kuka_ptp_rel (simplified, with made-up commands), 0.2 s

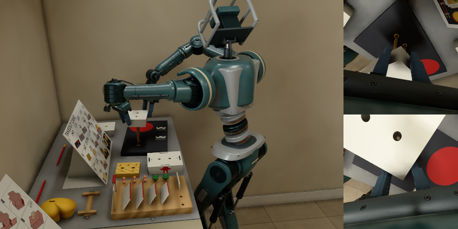R joints 109 -6 -123 79 -56 48 165, 448 123 169, 2 26 -97, 100 -9 -1, 38. L joints 101 62 -111 103 -74 69 119, 444 269 171, -3 -26 -96, 99 -11 0, 36. Torso joints 436. Base. Camera -769 1216 836, 63 -67 -38, -73 -68 -2

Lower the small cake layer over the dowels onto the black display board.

R: PTP_REL {A1 -2.12, A2 -0.93, A3 -1.22, A4 -1.17, A5 -0.88, A6 -1.24, A7 -0.57}
R: GRIP(37.9)
L: PTP_REL {A1 -2.29, A2 -0.38, A3 -0.66, A4 -0.62, A5 -1.29, A6 -2.34, A7 -0.03}
L: GRIP(36.0)
